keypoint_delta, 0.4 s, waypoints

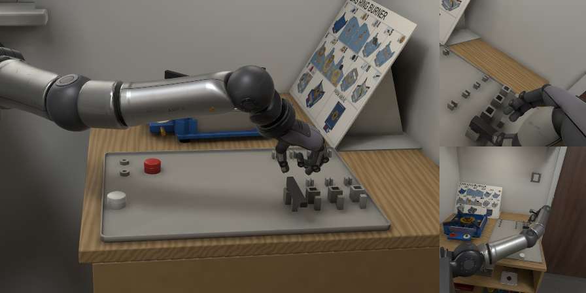R 138 462 1125, -5 93 37, 99 0 13, 25, tips 12 21 105, 20 58 106, 5 58 105, -8 34 56. Base. Camera 549, 1 36 93, 100 -2 0

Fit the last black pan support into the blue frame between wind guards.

R503540498499500499499500499t500501500i500499500m500499500r500500500
